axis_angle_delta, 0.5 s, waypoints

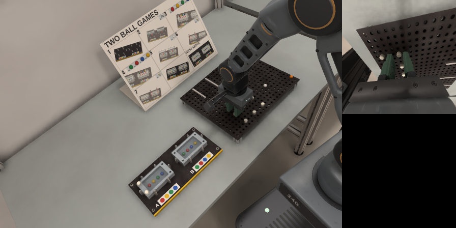R 100 -368 34, -1 0 -100, 17 -99 0, 22. Base. Camera 459 50 751, -19 -59 -78, -83 52 -19

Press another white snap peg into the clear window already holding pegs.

position: 0.0 0.0 -1.8; rotation: -0.21 0.43 0.88 0.5
base: 0.0 0.0 0.0
